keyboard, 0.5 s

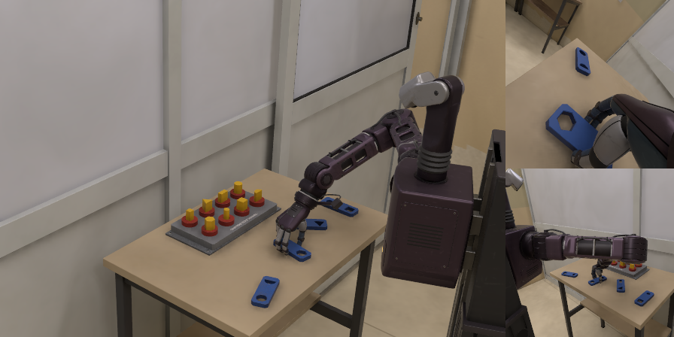R 151 1039 1639, 0 100 0, -76 1 -65, 39, tips 13 12 105, 20 63 105, 5 64 105, -8 34 56, -18 33 50. Base. Camera 1051, 2 44 90, 100 -5 0

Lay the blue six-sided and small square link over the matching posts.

> a65 r57 w14 q3 x17 thumb 1 14 -4 index -1 -9 -2 middle -1 -9 -2 ring 0 0 -4 little 1 1 -3
